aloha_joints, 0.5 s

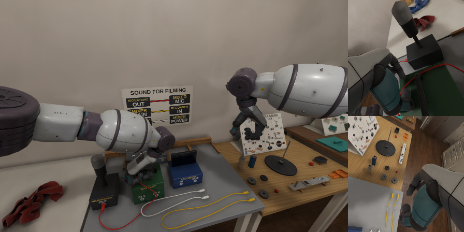R joints 137 67 -106 112 -91 111 -34, 611 -420 334, 6 25 -97, -25 -94 -25, 12, tips 24 35 134, 26 81 135, 9 54 93. L joints 123 11 -121 89 -80 99 -4, 680 28 120, 0 0 -100, 23 -97 0, 16, tips 24 -33 134, 26 -84 135, 9 -54 93. Torso joints 485. Base. Head -14 24. Camera 203 -22 663, 89 -21 -41, -23 -97 0
[2.150, 0.191, -2.110, 1.548, -1.405, 1.729, -0.076, 0.13, 0.024, -0.033, 0.134, 0.026, -0.084, 0.135, 0.009, -0.054, 0.093, 2.384, 1.172, -1.849, 1.949, -1.594, 1.944, -0.601, 0.10, 0.024, 0.035, 0.134, 0.026, 0.081, 0.135, 0.009, 0.054, 0.093, 0.485, 0.000, 0.000, 0.000, -0.237, 0.423]

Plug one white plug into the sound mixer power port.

[2.137, 0.188, -2.115, 1.544, -1.414, 1.721, -0.074, 0.13, 0.024, -0.033, 0.133, 0.025, -0.083, 0.135, 0.009, -0.054, 0.093, 2.383, 1.172, -1.849, 1.949, -1.595, 1.944, -0.601, 0.11, 0.024, 0.035, 0.134, 0.026, 0.081, 0.135, 0.009, 0.054, 0.093, 0.485, 0.000, 0.000, 0.000, -0.236, 0.423]
